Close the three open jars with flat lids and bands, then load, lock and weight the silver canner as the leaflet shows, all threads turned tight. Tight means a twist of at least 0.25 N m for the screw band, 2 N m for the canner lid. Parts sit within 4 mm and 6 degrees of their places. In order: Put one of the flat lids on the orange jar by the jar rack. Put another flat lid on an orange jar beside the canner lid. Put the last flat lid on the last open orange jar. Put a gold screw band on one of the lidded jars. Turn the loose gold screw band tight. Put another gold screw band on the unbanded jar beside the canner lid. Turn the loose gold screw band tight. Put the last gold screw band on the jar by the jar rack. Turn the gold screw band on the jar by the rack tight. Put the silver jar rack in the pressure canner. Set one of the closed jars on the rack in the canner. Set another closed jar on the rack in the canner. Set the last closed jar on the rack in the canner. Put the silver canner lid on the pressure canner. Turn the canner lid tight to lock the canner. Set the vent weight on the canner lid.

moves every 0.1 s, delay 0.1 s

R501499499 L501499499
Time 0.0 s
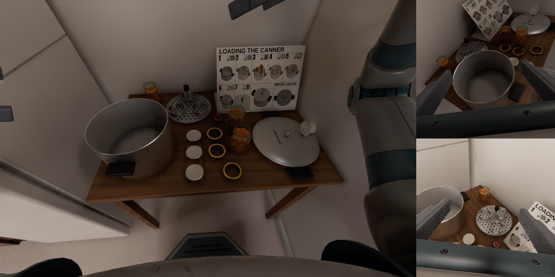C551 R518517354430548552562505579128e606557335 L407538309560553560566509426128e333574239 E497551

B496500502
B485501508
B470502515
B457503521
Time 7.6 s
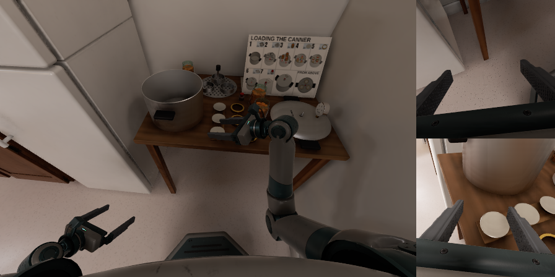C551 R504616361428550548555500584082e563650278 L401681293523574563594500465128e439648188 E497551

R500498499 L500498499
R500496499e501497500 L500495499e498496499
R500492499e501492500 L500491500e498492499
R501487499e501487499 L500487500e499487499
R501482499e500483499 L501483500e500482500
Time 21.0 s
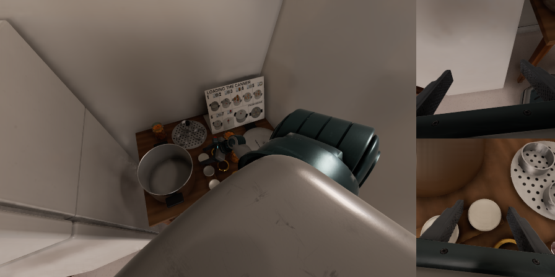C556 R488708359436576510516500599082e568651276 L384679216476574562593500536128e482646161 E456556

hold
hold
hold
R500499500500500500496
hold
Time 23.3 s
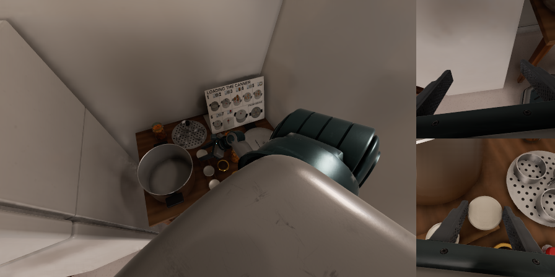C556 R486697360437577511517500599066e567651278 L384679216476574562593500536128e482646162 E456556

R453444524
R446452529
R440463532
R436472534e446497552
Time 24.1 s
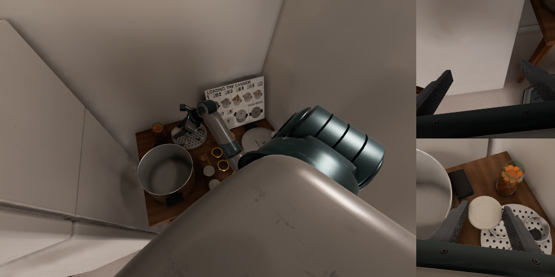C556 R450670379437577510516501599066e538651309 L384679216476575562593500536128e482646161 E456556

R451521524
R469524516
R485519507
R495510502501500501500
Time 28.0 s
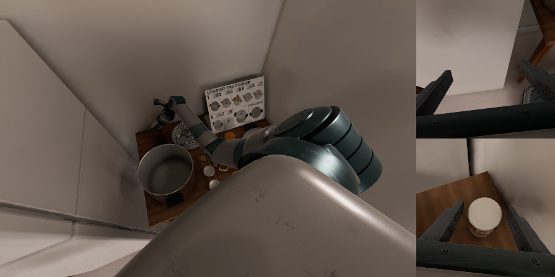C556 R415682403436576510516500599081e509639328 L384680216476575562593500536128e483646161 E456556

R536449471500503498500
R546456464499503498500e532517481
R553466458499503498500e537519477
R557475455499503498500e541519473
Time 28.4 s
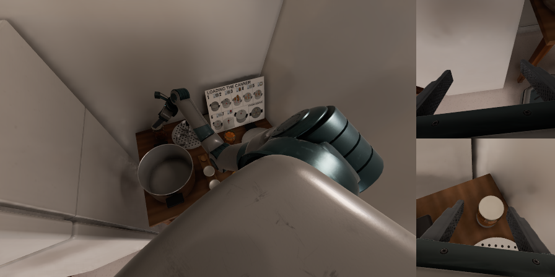C556 R427666394438578513520500598081e519645321 L384680216476574562593500536128e483646161 E456556

R558483453499503498500e541518468
R559489452499502498500e543516465
R560494452498502498500e545515462
R560499451498502498500e547513459
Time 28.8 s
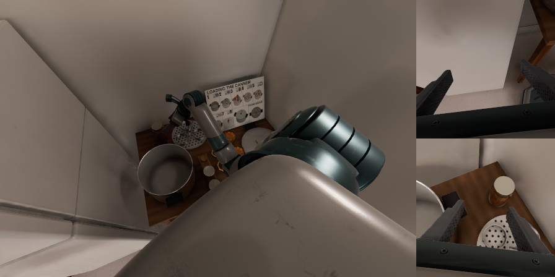C556 R444660380440579515523499597081e529650312 L384679216476574562593500536128e482646161 E456556

R560505452499503498500e548510454
R560510452499503498500e550507449
R559515452499503498500e552504443
R558519453499503498500e552499439
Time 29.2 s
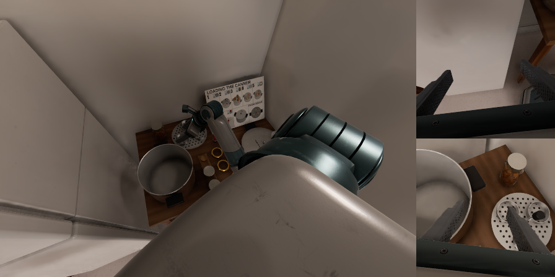C556 R464661365442580516526500596081e545653297 L384679216476574562593500536128e482646161 E456556

R556526454499503498500
R554532456499502498500
R551540459499502498500
R546547464499502498500
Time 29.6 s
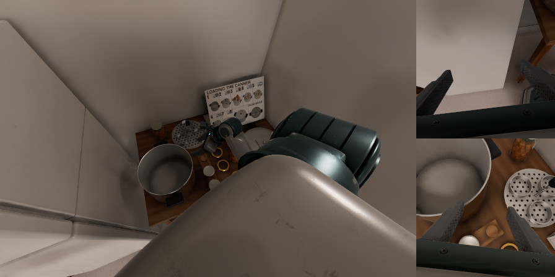C556 R485671348445582517530500595081e566651270 L384679216476574562593500536128e482646162 E456556

R538555470500503498500e529480439
R530560477
R519554485500502499500
R511543492
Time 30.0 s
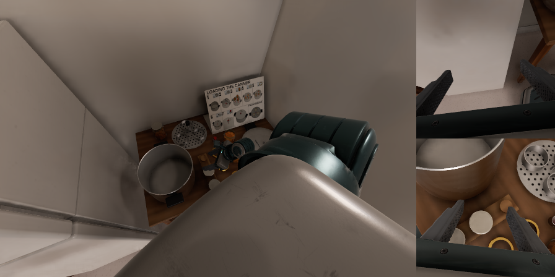C556 R496687339446582518532500595081e574646255 L384679216476574562593500536128e482646162 E456556

R504526497500501499500
R502513499
hold
hold
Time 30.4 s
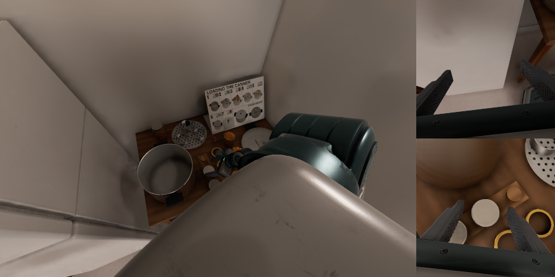C556 R499698337447583519533500594081e574645250 L384679216476574562593500536128e482646162 E456556

hold
R498508501
R496517503
R494525505
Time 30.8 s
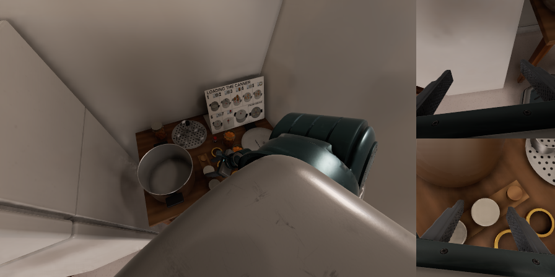C556 R499700337447583519533500594081e574645250 L384679216476574562593500536128e482646162 E456556

R494527505
R495525504
R496522502
R497514501
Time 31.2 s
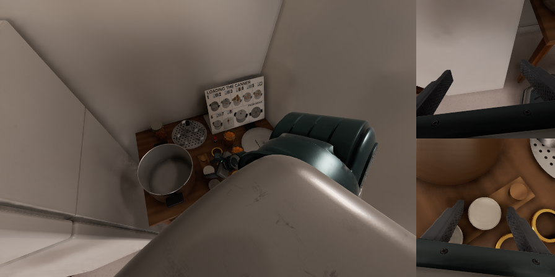C556 R497709339447583519533500594081e571646251 L384679216476574562593500536128e482646162 E456556

hold
hold
hold
R500499500500500500496
hold
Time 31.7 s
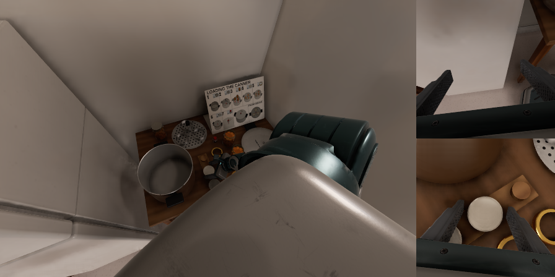C556 R496711339447583519533500594081e570647251 L384679216476574562593500536128e482646162 E456556

R500500500500500500496
hold
R500500500500500500496
hold
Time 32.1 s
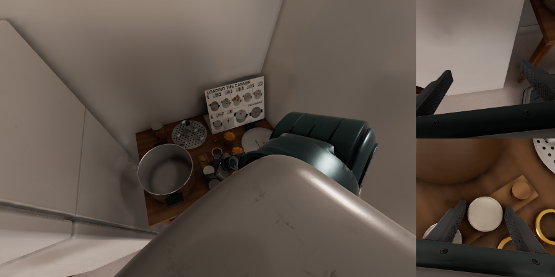C556 R496711339447583519533500594073e570647251 L384679216476574562593500536128e482646162 E456556

R501499500500500500496
hold
R501499500500500500496
R500500500
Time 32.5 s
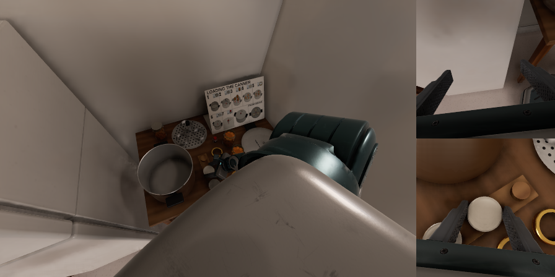C556 R496711339447583519533500594066e570647251 L384679216476574562593500536128e482646162 E456556

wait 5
R499500501
hold
hold
hold
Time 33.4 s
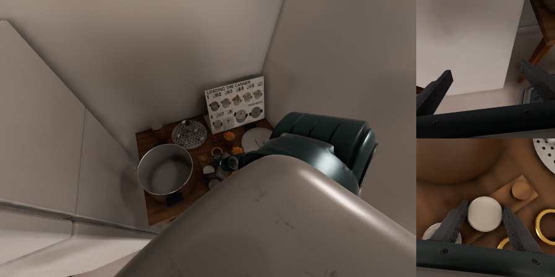C556 R496711339447583519533500594066e570647251 L384679216476574562593500536128e482646162 E456556

R501489500e505499500
R502476501500501500500e506498500
R508459506500504500500e508497501
R515449513500506500500
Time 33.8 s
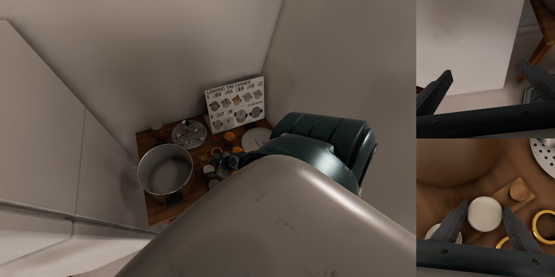C556 R496707339448583519534500594066e571646251 L384679216476574562593500536128e482646162 E456556

R526447521500508500500
R534451528500510500500
R542458533500511500500
R546464536500512500500
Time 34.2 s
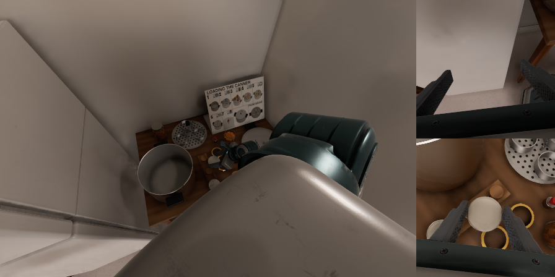C556 R507688348450583525545500589066e575646255 L384679216476574562593500536128e482646162 E456556

R550470539500512500500e522496522
R551476540500512500500e523495523
R552483541500512500500e522494523
R551490540500511500500
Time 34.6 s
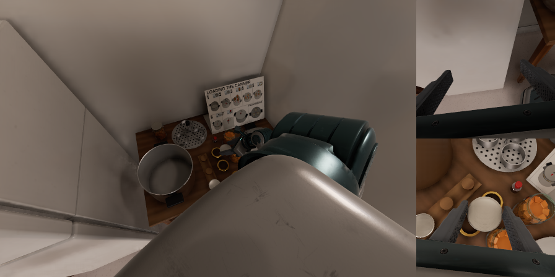C556 R521680359453583531555500583066e581644261 L384679216476574562593500536128e482646162 E456556

R543497533501509500500
R532501525501506499500
R518502514
hold
